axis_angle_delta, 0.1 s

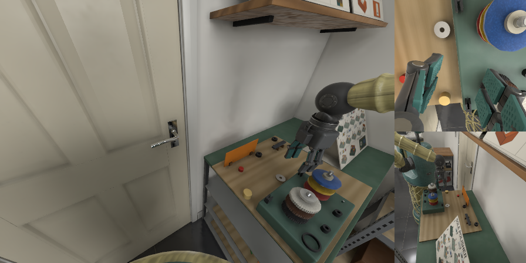R 610 -84 207, -1 0 -100, -76 -65 0, 56. Camera 125 47 562, 70 45 -56, 54 -84 0

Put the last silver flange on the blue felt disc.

position: 3.7 1.1 -3.3; rotation: -0.01 -0.04 -1.00 18.0
